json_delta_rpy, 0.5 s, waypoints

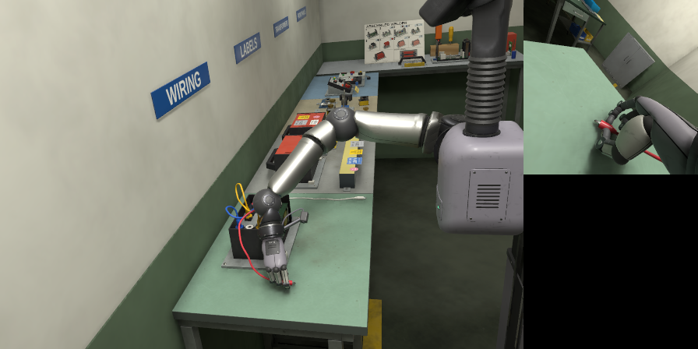R 468 102 854, -12 2 -99, -18 98 4, 2, tips 15 27 90, 18 47 92, 6 38 53, -9 36 47. Base. Camera 236 927 1523, 27 -87 -40, -96 -24 -12

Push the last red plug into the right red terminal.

{"arm": {"grip": 0.00, "thumb": {"thumb_x": 2.4, "thumb_y": 10.1, "thumb_z": -5.0}, "index": {"index_x": -0.4, "index_y": -9.0, "index_z": -6.0}, "middle": {"middle_x": 0.0, "middle_y": 0.1, "middle_z": 0.0}, "ring": {"ring_x": 0.0, "ring_y": 0.0, "ring_z": -0.1}}, "base": {"forward": -0.3, "left": -0.1, "turn_left": 0.0}}
